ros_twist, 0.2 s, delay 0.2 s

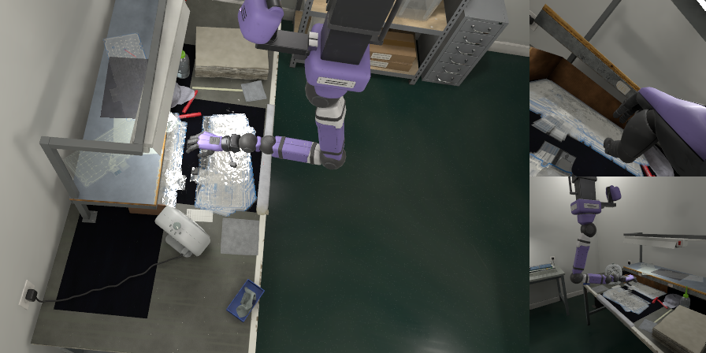R 406 -15 109, 55 -1 -83, 83 -1 55, 39, tips 15 20 122, 21 75 123, 4 74 123, -12 74 119, -27 76 107. Camera 263 925 1783, -8 -46 -88, -99 -7 13

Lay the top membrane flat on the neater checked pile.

finished: true
